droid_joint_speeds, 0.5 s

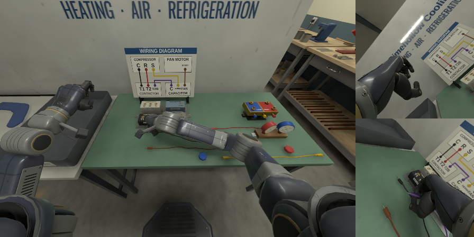R joints 7 57 -74 93 28 -69 48, 483 126 62, 7 16 -98, 85 51 15, 1, tips 18 34 106, 18 57 108, 6 44 66, -10 41 58, -22 41 53. L joints 95 49 -70 121 57 -33 -9, 512 334 272, 82 1 -58, -56 24 -79, 17, tips 17 -25 107, 17 -69 108, 6 -43 74, -10 -40 66, -21 -39 60. Torso joints 531. Base. Camera 112 0 570, 67 -2 -74, -2 -100 0

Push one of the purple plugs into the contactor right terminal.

[-0.28, 0.39, -0.29, -0.20, -0.36, -0.14, -0.34, 1.00, 0.000, 0.000, 0.000, 0.000, 0.000, 0.000, 0.000, 0.000, 0.000, 0.000, 0.000, 0.000, 0.000, 0.000, 0.000, 0.00, 0.00, 0.00, 0.00, 0.00, 0.00, 0.00, 0.83, 0.000, 0.000, 0.000, 0.000, 0.000, 0.000, 0.000, 0.000, 0.000, 0.000, 0.000, 0.000, 0.000, 0.000, 0.000, 0.001, 0.000, 0.000, 0.000]
